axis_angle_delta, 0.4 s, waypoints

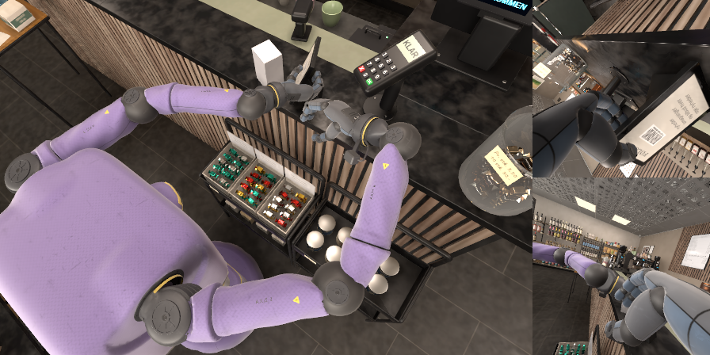R 533 -244 1286, -23 57 -79, 45 78 43, 34, tips 17 15 105, 26 65 106, 7 65 106. L 694 -122 1235, 96 28 -1, -26 90 35, 33, tips 17 -16 106, 26 -64 107, 7 -64 107. Camera 189 -451 1889, 27 32 -91, 61 -79 -10

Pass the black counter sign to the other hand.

right position: 0.0 0.0 0.0; gripper: 3.4; thumb: 0.0 0.0 0.0; index: 0.0 0.1 -0.1; middle: 0.0 0.0 0.0
left position: 1.4 0.5 0.0; rotation: 0.58 0.62 -0.53 0.1; gripper: 2.0; thumb: 0.0 -0.6 0.0; index: 0.0 0.8 0.0; middle: 0.0 0.8 0.0
